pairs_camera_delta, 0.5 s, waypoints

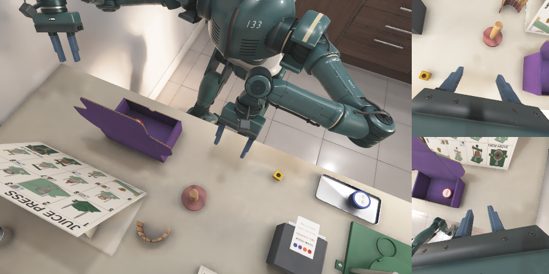R -411 -240 708, 0 83 55, -100 1 -1, 33. L 71 28 682, -26 76 60, -87 -46 21, 74. Base. Camera 1604, 2 -44 -90

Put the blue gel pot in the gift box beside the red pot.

R: position x=+0 y=+0 z=+0 rotation rx=+0.0 ry=+0.0 rz=+0.0 | L: position x=+183 y=+63 z=-13 rotation rx=+0.2 ry=+1.1 rz=+0.8 | base forward=+0 left=+0 turn_left=+0.0
